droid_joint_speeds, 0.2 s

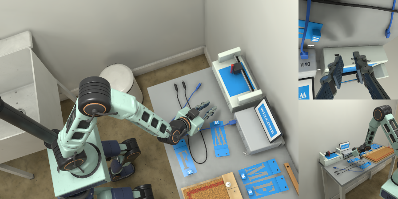R joints -9 31 -21 127 -57 -45 32, 597 40 80, 70 38 -60, -47 88 0, 25. Torso joints 307. Camera 420 -393 1301, -4 42 -91, 94 -30 -18

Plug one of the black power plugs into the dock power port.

[0.11, 0.05, 0.09, -0.15, -0.74, -0.25, 0.08, 0.82, 0.000]
